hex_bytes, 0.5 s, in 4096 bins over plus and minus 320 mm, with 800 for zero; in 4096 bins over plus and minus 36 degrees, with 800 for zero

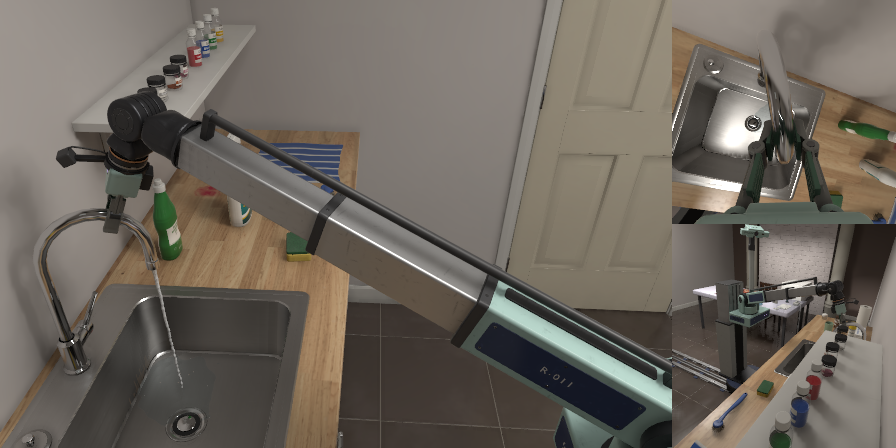R -414 545 849, -41 91 6, -27 -18 95, 22. Base. Camera 1785, 0 55 84, 100 0 0

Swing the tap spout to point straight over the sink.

81D6FA7D7670742BA3FFF800800800
